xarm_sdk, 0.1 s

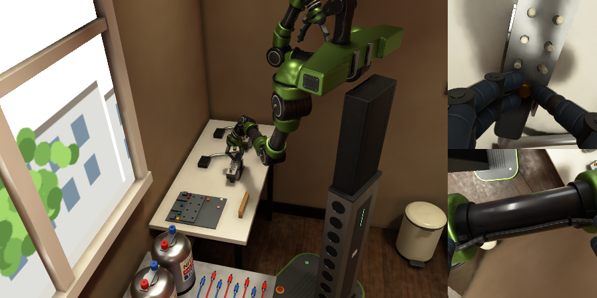R 275 -198 1626, 0 0 -100, 100 0 0, 126, tips 0 -75 146, 12 74 147, -12 74 147. L 579 25 955, -3 -2 -100, 78 63 -3, 7, tips 0 17 145, 12 -7 146, -12 -8 146. Base. Camera -663 1274 2261, 60 -56 -58, -71 -70 -5
right.set_servo_cartesian([275.1, -197.5, 1625.9, -179.8, 0.0, 90.0])
right.set_gripper_position(850)
right.move_thumb(0.0, -74.8, 145.6)
right.move_index(11.5, 73.6, 146.7)
right.move_middle(-11.5, 73.6, 146.7)
left.set_servo_cartesian([579.1, 24.7, 954.6, -178.3, -0.2, 129.0])
left.set_gripper_position(47)
left.move_thumb(0.0, 16.8, 144.9)
left.move_index(11.5, -6.7, 146.3)
left.move_middle(-11.5, -7.8, 146.3)
base.move(0.0, 0.0, 0.0)

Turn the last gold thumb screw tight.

right.set_servo_cartesian([275.3, -197.5, 1625.9, -179.8, 0.0, 90.0])
left.set_servo_cartesian([579.8, 24.9, 956.8, -178.3, -0.2, 161.0])
left.set_gripper_position(65)
left.move_thumb(0.0, 17.9, 144.9)
left.move_index(11.5, -9.0, 146.4)
left.move_middle(-11.5, -9.0, 145.9)
base.move(0.2, 0.2, 0.0)
